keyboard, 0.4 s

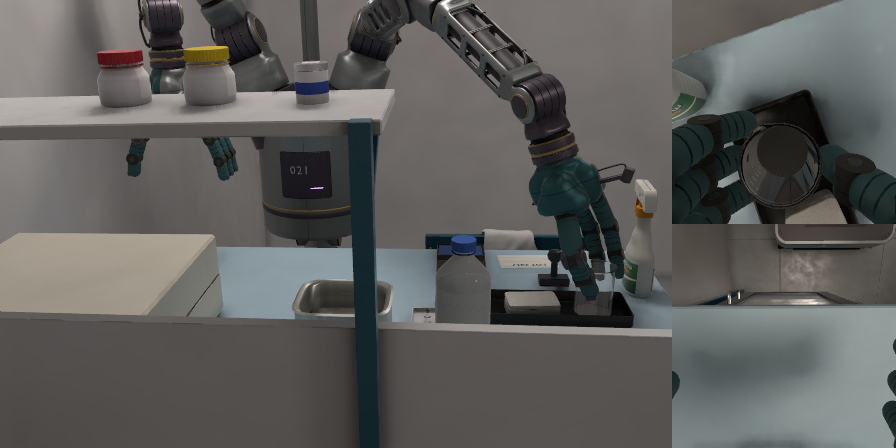R -391 401 1634, 0 100 0, 99 0 -14, 202, tips 0 -119 232, 37 116 235, 0 116 235, -37 116 235. L 460 543 1213, 30 94 -16, -48 0 -88, 66, tips 0 46 232, 37 -38 233, 0 -49 235, -37 -38 234. Camera 623, -1 33 95, 100 4 0

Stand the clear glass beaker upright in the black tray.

L> r31 z6 thumb 0 5 0 index 0 -4 0 middle 0 -5 0 ring 0 -5 0
